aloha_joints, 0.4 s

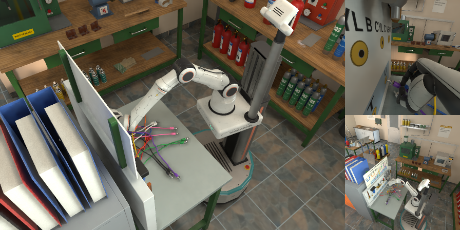R joints -1 47 88 116 -58 -2, 802 -172 41, 51 -20 -84, -7 -98 19, 0, tips 24 55 156, 27 75 157, 9 64 89, -15 62 79, -31 59 72. Torso joints 540. Base. Camera 831 953 1409, -26 -58 -77, -92 39 1
[-0.014, 0.824, 1.544, 2.021, -1.018, -0.039, 0.00, 0.024, 0.055, 0.156, 0.027, 0.075, 0.157, 0.009, 0.064, 0.089, -0.015, 0.062, 0.079, -0.031, 0.059, 0.072, 0.540, 0.000, 0.000, 0.000]

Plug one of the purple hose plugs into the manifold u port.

[-0.016, 0.829, 1.512, 2.064, -1.027, -0.079, 0.00, 0.026, 0.070, 0.148, 0.029, 0.062, 0.150, 0.009, 0.064, 0.089, -0.014, 0.062, 0.078, -0.031, 0.060, 0.072, 0.540, 0.000, 0.000, 0.000]
